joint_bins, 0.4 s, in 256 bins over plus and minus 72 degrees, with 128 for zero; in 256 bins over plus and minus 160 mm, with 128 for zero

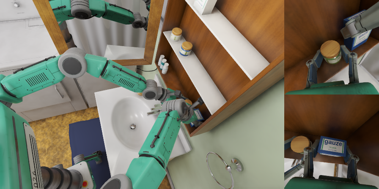R joints 119 -1 41 56 -80 -48 69, 788 -117 403, 70 -13 -70, -19 -98 -1, 58. L joints 113 -4 34 57 -18 3 -16, 799 -34 369, 75 -51 -41, -57 -82 -1, 46. Torso joints 393. Base. Camera 378 -240 1058, 30 44 -85, 89 -45 8

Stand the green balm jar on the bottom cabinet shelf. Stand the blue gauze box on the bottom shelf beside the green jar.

128 128 128 128 128 128 128 106 129 128 128 129 128 128 128 131 128 128 128 128
